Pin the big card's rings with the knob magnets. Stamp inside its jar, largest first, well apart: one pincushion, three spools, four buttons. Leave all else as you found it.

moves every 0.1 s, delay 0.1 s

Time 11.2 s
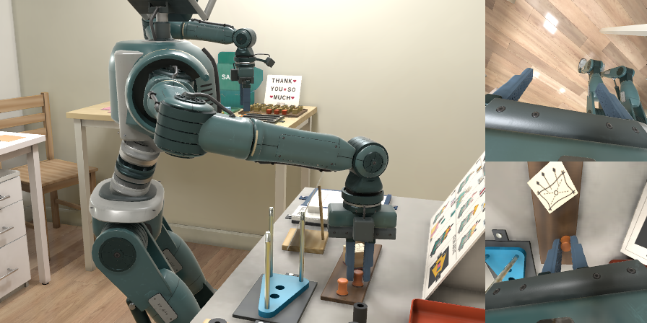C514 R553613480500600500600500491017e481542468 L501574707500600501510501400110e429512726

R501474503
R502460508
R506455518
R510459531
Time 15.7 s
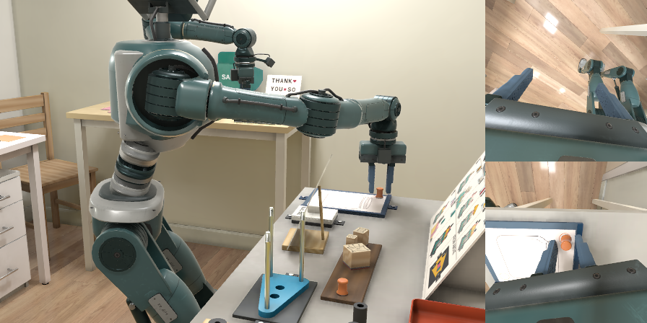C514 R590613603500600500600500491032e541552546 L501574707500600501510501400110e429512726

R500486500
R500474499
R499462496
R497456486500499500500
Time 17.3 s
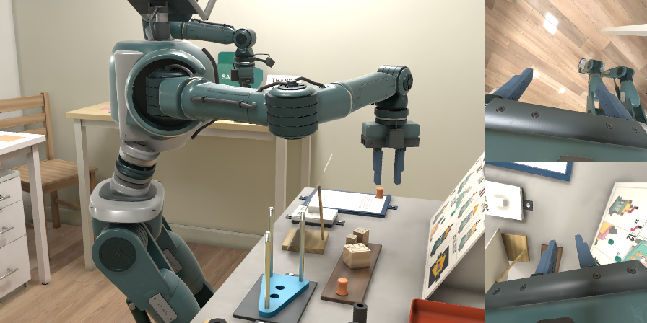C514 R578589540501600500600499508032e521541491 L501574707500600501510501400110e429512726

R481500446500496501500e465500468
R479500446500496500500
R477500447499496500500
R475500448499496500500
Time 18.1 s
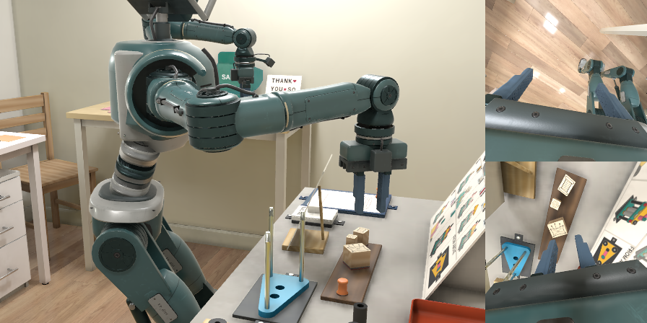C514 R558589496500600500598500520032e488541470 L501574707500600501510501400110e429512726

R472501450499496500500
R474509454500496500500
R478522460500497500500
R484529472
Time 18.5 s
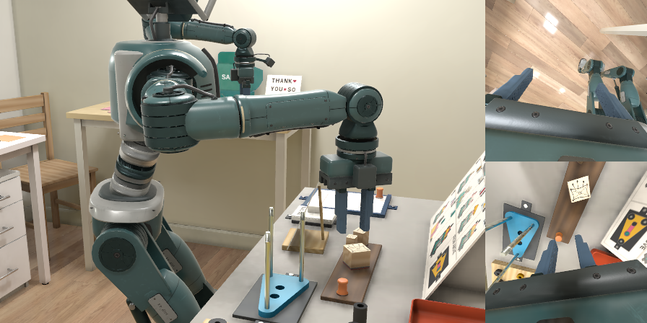C514 R547593476500600500597499525032e473540467 L501574707500600501510501400110e429512726

R492528486
R498519496500499500500
R500509500
hold
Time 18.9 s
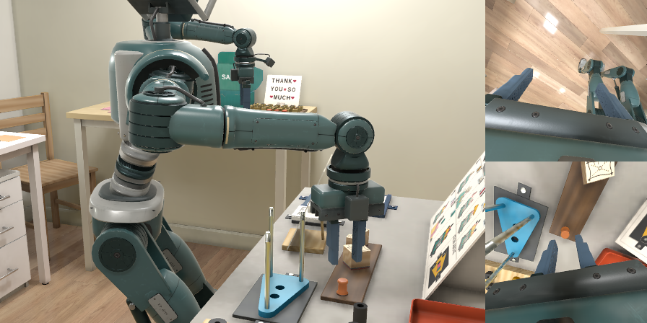C514 R545602473500600500596500526032e471540467 L501574707500600501510501400110e429512726

hold
hold
R500507499
R499514499
R499520499
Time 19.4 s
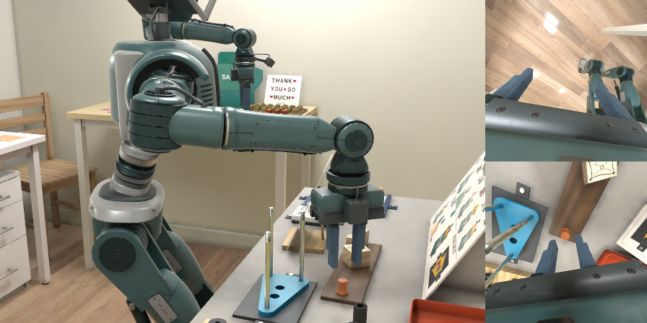C514 R545604472500600500597500526032e471540467 L501574707500600501510501400110e429512726

R499521500
R500520500
R500515500
R500509500
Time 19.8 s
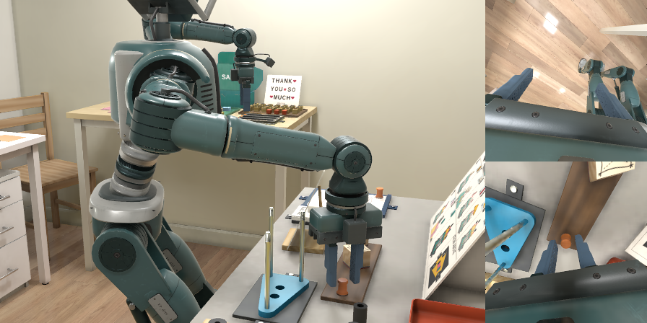C514 R545612472500600500596500526032e472541467 L501574707500600501510501400110e429512726

hold
hold
hold
R500500500500500500497
hold
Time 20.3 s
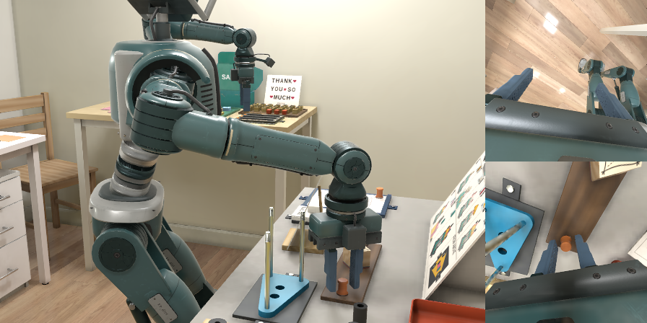C514 R545613472500600500596500526029e472541467 L501574707500600501510501400110e429512726

R500500500500500500497
hold
R500500500500500500497
hold
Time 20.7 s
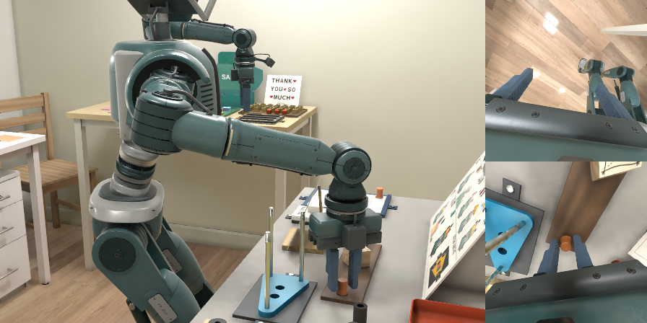C514 R545613472500600500596500526023e472541467 L501574707500600501510501400110e429512726

R500500500500500500497
hold
R500500500500500500497
hold
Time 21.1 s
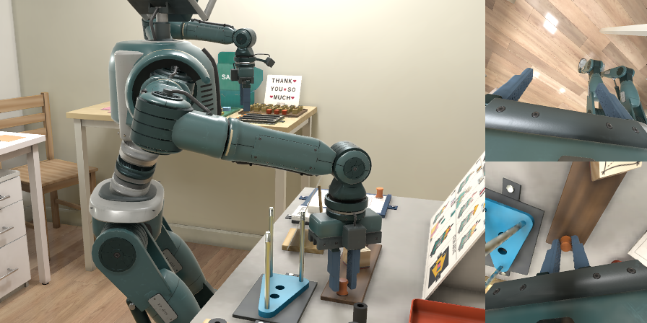C514 R545613472500600500597500526017e472541467 L501574707500600501510501400110e429512726

R500500500500500500497
hold
R500500500500500500497
hold
R500495500
R500487500
R502475502
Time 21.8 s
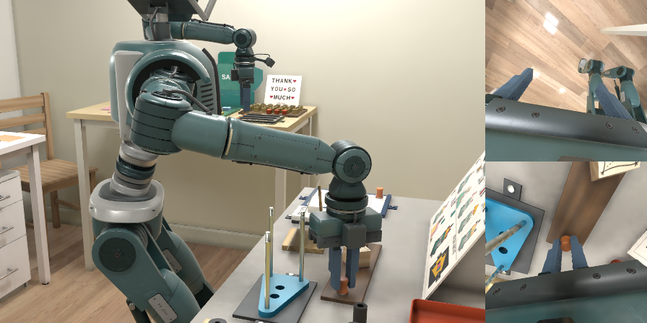C514 R545612472500600500596500526017e472541467 L501574707500600501510501400110e429512726

R505462506500499500500
R511456515500497500500
R519460526500494501500
R527471535500491501500
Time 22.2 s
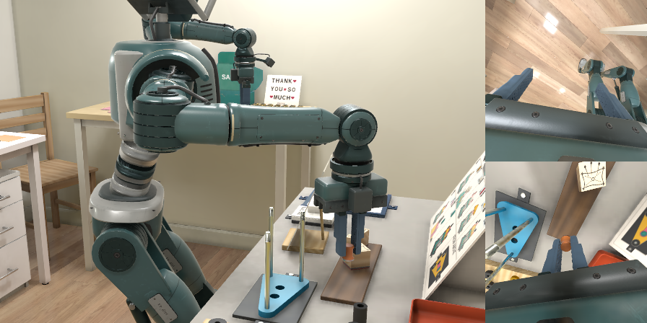C514 R548596477501600500596499529017e472540467 L501574707500600501510501400110e429512726

R532484540500490500500e539501507
R534494544500490500500e542499511 Le500497499
R534499545500489500500
R534500546500489500500
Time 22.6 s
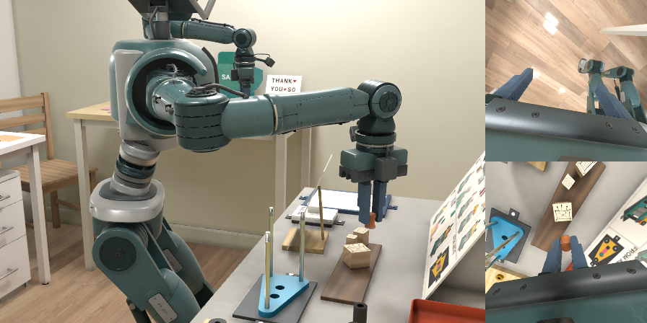C514 R563590496500600500590500544017e493541472 L501574707500600501510501400110e429511726

R532500547500489500500
R529500548500488500500
R524500550500488499500
R518500553500488499500
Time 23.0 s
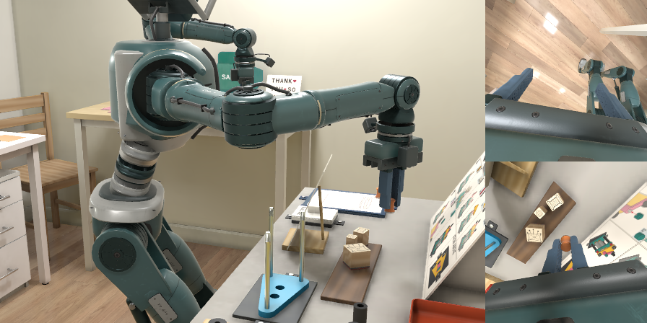C514 R575590516500600500581500559017e510541481 L501574707500600501510501400110e429511726

R511500555500487500500
R504500556500486500500
R496500556500487500500e522498521
R488500554501487500500e518496518
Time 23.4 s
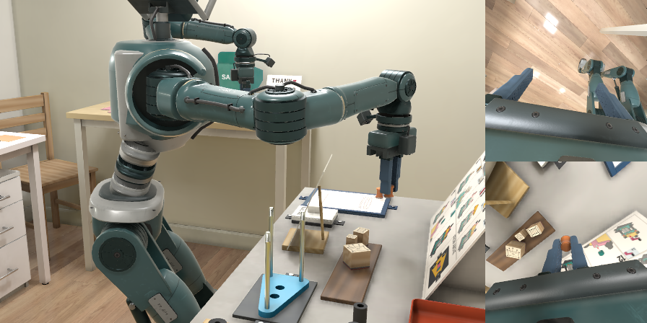C514 R577590540500600499568501573017e521542491 L501574707500600501510501400110e429511726

R481500552501488500500
R476500551500488500500
R472500549500489500500
R469500548500489500500
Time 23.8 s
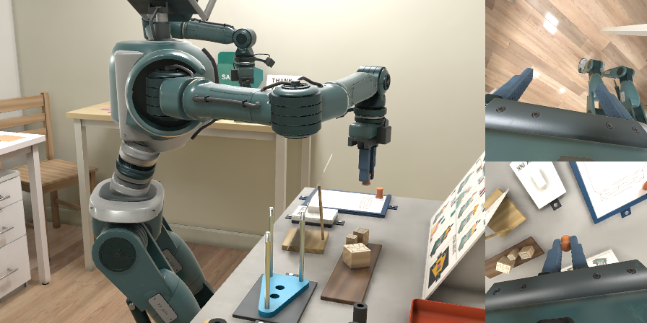C514 R567590561500600499555501584017e527541499 L501574707500600501510501400110e429511726

R468500547501489500500
R468502546501489500500
R469506546500490500500
R473517541500491501500
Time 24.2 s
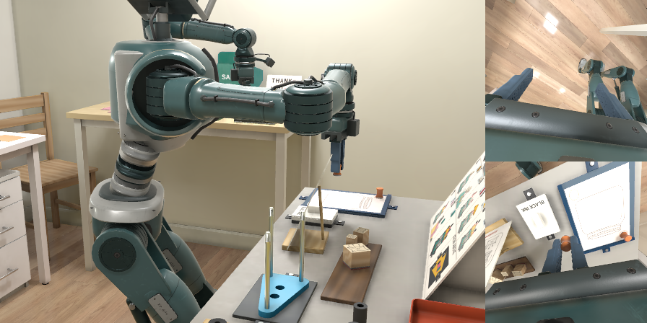C514 R554591581501600500541500591017e534542509 L501574707500600501510501400110e429511726

R478532532500492501500
R486537520500495500500
R493531509
R499519503501499500500
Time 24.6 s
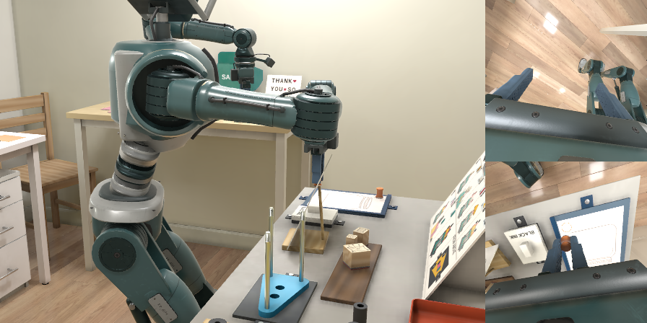C514 R547604590500600499534501594017e537549517 L501574707500600501510501400110e429511726

R500509500
hold
hold
hold
R499507501
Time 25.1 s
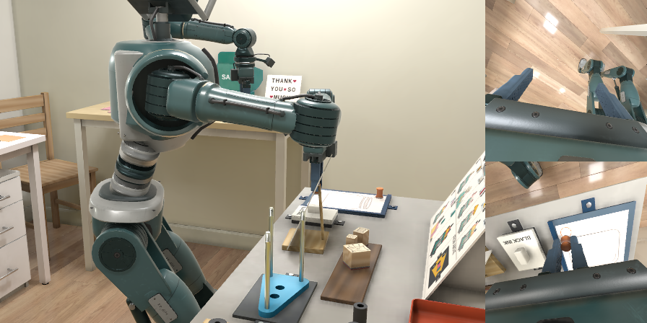C514 R547607590500600500533500594017e536550516 L501574707500600501510501400110e429511726

R498515501
R498516500
R500512500
R500507500
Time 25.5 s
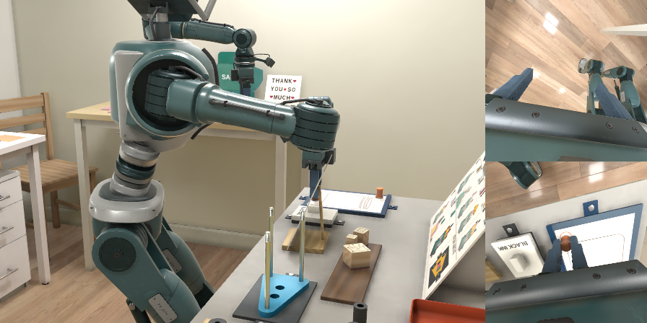C514 R547612590500600500533500594017e536553517 L501574707500600501510501400110e429511726

hold
hold
hold
R500499500500500500515
hold
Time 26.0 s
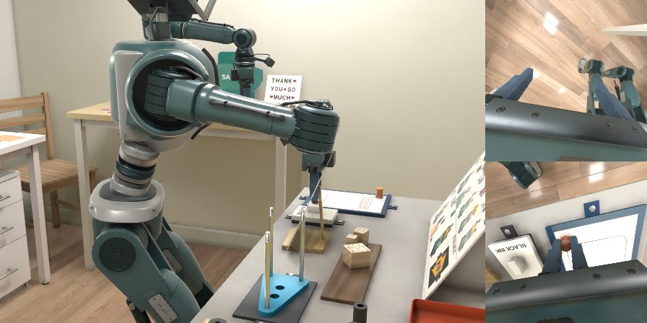C514 R546613590500600500533500594018e536553517 L501574707500600501510501400110e429511726

hold
hold
R501496500
R501487500
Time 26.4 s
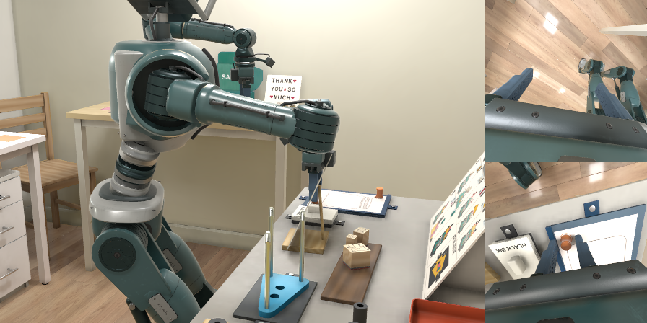C514 R546613590500600500533500594032e536553517 L501574707500600501510501400110e429511726

R500475497
R499464493
R497465481
R496474465
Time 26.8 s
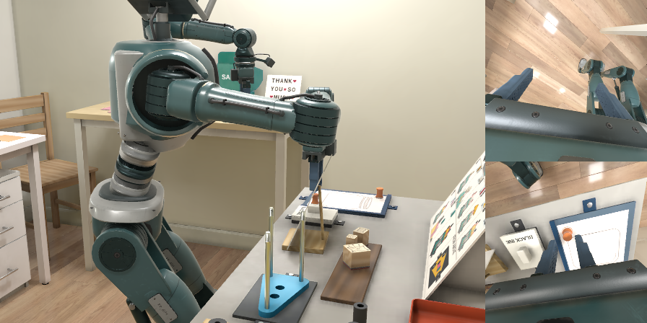C514 R547601588500600500533500594032e535547513 L501574707500600501510501400110e429511726

R495486453e477490457
R495496450e472493456 Le500502501
R495505460
R497513476
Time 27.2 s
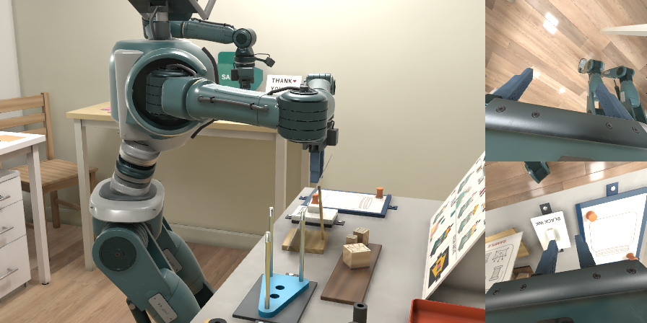C514 R545596572500600500533500594032e528544499 L501574707500600501510501400110e429511726

R499513490
R500508497
R500502500
hold
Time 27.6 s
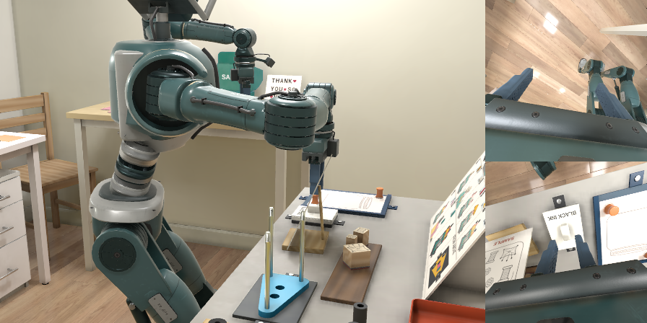C514 R544600565500600500533500594032e523545494 L501574707500600501510501400110e429512726

hold
R500507500
R499515500
R499520500
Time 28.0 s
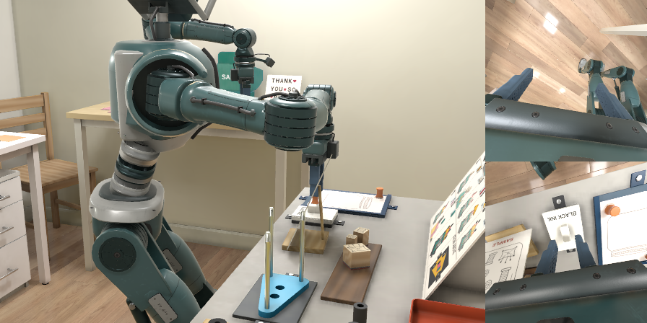C514 R544603565500600500533500594032e523547494 L501574707500600501510501400110e429512726

R500521500
R500520500
R500516500
R499509500
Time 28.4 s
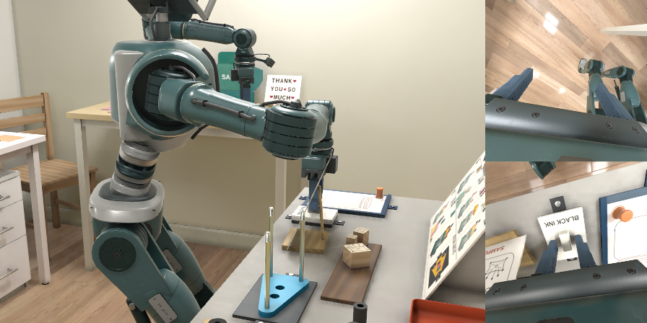C514 R544611565500600500533500594032e523550494 L501574707500600501510501400110e429512726

hold
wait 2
R500500500500500500468
hold
hold
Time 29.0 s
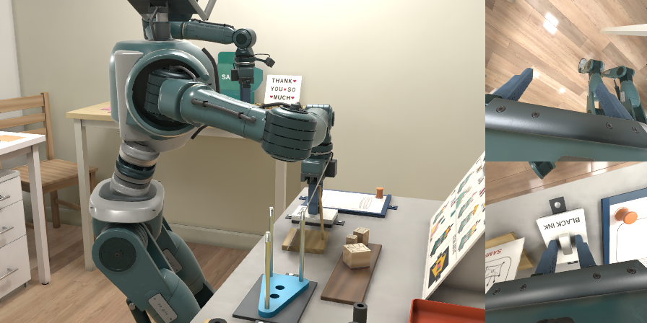C514 R544612565500600500533500594027e523551494 L501574707500600501510501400110e429512726

hold
hold
hold
R500497500
R500492500
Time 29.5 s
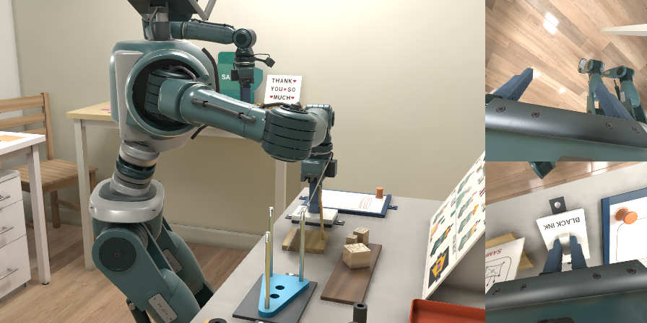C514 R544612565500600500533500594015e523551494 L501574707500600501510501400110e429512726

R502486499
R503484499
R513487496
R529493491
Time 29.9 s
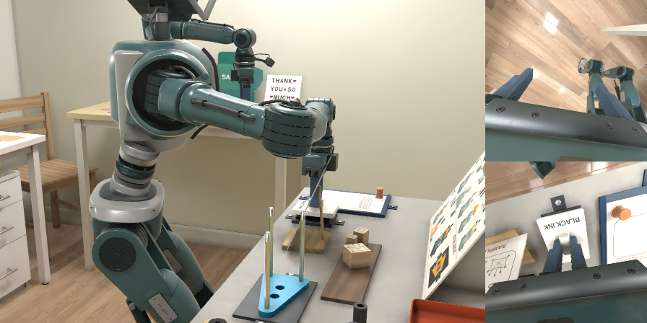C514 R545607565500600500533500594015e523548494 L501574707500600501510501400110e429512726

R544498487
R553500485
R555501484
R553503484
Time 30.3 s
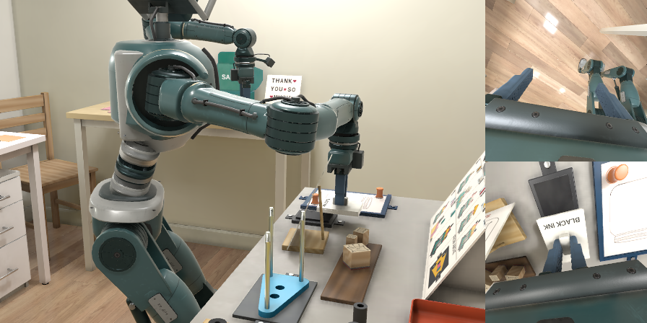C514 R563606560499600500533500594015e525548497 L501574707500600501510501400110e429512726

R542510487e509500512
R525520492
R511522497
R503517499
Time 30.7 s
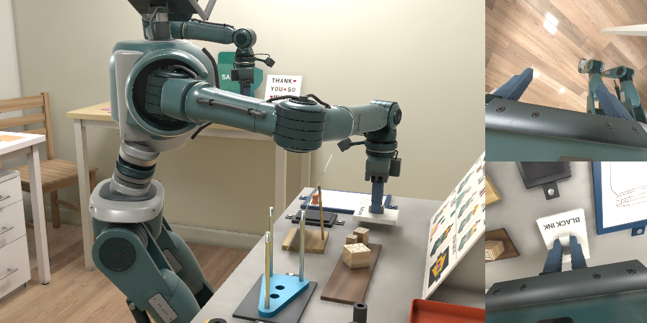C514 R578612555499600500533500594015e528550501 L501574707500600501510501400110e429511726

R501508501
R500503501
hold
R500501500
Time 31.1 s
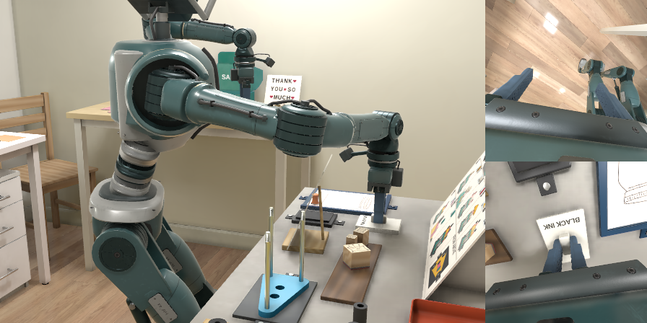C514 R578614555500600500533500594015e528550501 L501574707500600501510501400110e429511726

hold
R500501500500500500539
hold
hold
hold
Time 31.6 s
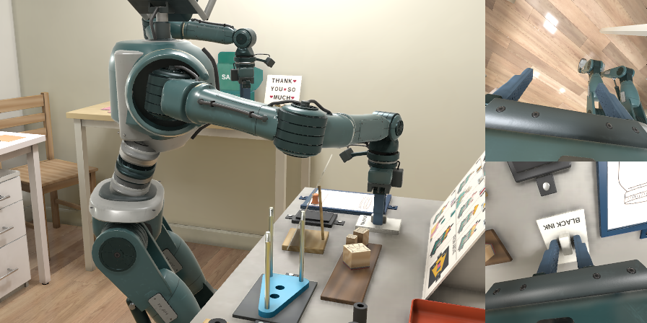C514 R578615555500600500533500594036e528551501 L501574707500600501510501400110e429511726

hold
hold
hold
hold
R500495500
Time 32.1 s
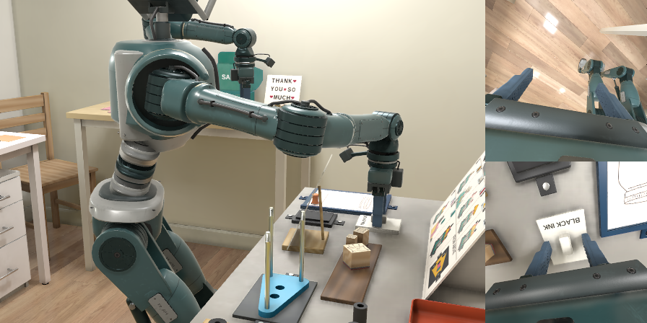C514 R578615555500600500533500594054e528551501 L501574707500600501510501400110e429511726

R500486500
R500473498500501500500
R500460493500503500500
R500457481500508500500
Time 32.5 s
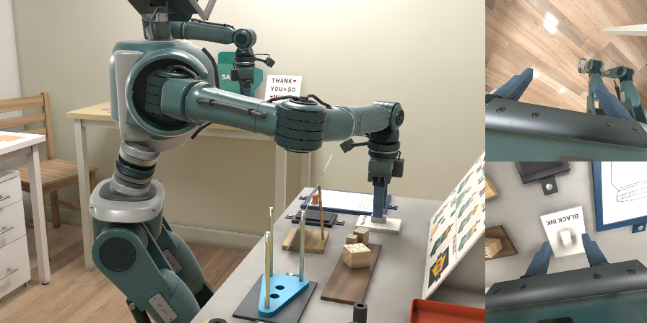C514 R579604554500600500535500594054e528546500 L501574707500600501510501400110e429511726

R500465464500515500500
R498478451500521500500
R497490444500525500500
R492498442500526501500
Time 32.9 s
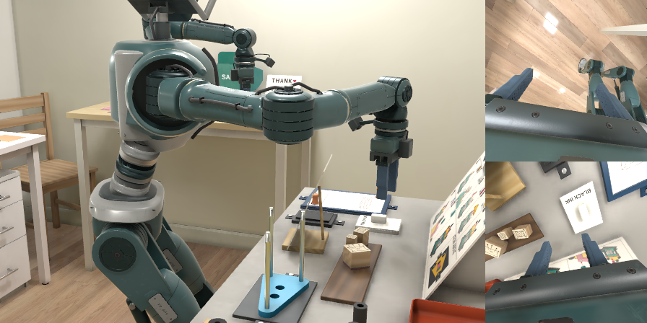C514 R578594539501600500555500583054e522543492 L501574707500600501510501400110e429511726

R484501443500527501500
R475501447500527500500
R467500452500527500500
R462501456500526500500
